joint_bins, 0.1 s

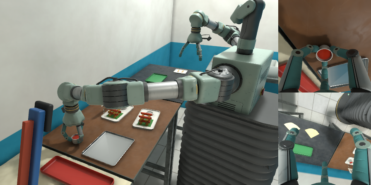R joints 106 63 -77 113 -130 146 86, 398 -337 272, 0 0 -100, 0 100 0, 142, tips 0 -82 147, 71 41 147, -71 41 147. L joints 91 54 -109 60 -106 89 -90, 554 504 25, 0 0 -100, 37 -93 0, 36, tips 0 25 146, 23 -13 146, -23 -13 146. Torso joints 312. Base. Camera -164 933 628, 57 -71 -42, -78 -63 1

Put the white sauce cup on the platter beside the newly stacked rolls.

128 128 128 128 128 128 128 255 128 128 128 128 128 128 128 128 128 136 129 126 130 126 136 126 38 128 128 128 128 128 128 128 128 128 128 128 128 128
